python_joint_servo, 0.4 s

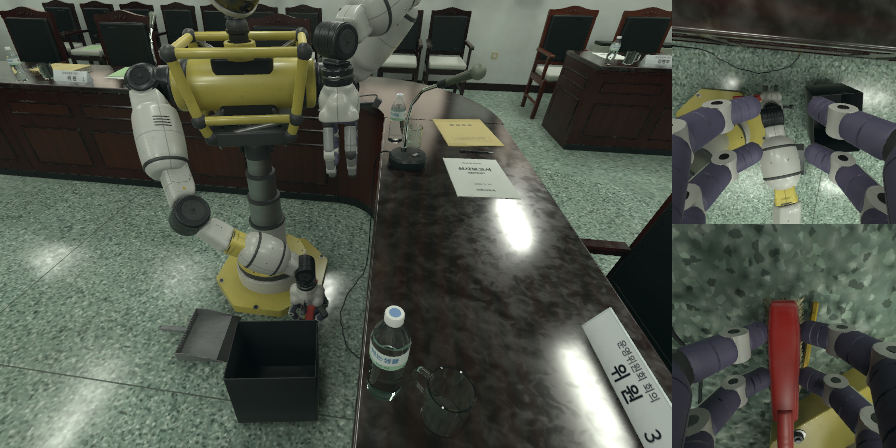R joints 49 -13 -120 59 -115 56 10, 355 180 62, -10 2 -99, -20 -98 0, 30, tips 29 -27 234, 29 28 233, -29 28 234, -29 -27 234. L joints -16 147 34 130 -47 64 46, 460 309 883, 1 7 -100, 98 -18 0, 50, tips 30 38 235, 29 -38 234, -29 -38 235, -29 38 235. Torso joints 397. Camera 1411 183 1359, -80 9 -59, 11 99 1
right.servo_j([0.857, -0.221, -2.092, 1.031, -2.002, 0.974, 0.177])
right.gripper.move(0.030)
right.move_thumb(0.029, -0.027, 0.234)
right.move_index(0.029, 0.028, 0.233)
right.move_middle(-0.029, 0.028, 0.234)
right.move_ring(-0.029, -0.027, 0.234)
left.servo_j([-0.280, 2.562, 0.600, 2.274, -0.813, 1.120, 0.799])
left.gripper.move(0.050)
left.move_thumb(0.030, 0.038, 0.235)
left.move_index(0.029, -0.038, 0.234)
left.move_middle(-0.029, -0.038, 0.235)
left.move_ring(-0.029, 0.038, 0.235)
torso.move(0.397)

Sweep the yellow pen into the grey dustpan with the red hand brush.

right.servo_j([0.898, -0.175, -2.105, 1.054, -1.955, 0.966, -0.048])
right.gripper.move(0.015)
right.move_thumb(0.029, -0.010, 0.227)
right.move_index(0.029, 0.002, 0.224)
right.move_middle(-0.029, 0.002, 0.223)
right.move_ring(-0.029, -0.001, 0.223)
left.move_ring(-0.029, 0.039, 0.234)
